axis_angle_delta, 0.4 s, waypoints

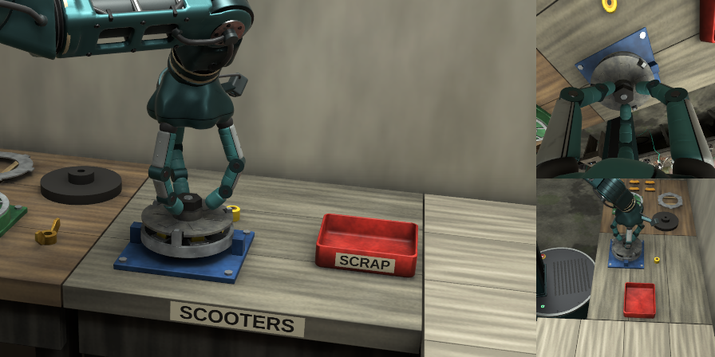R 345 -409 76, -5 -2 -100, -93 -37 6, 36, tips 0 -27 152, 23 13 152, -23 13 152. Base. Camera -639 -407 489, 93 -9 -37, -8 -100 5

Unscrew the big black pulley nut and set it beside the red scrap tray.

position: 0.1 0.1 0.0; rotation: -0.03 0.12 -0.99 30.8; gripper: 3.7; thumb: 0.0 0.0 0.0; index: 0.0 0.0 0.0; middle: 0.0 0.1 0.0
base: 0.0 0.0 0.0
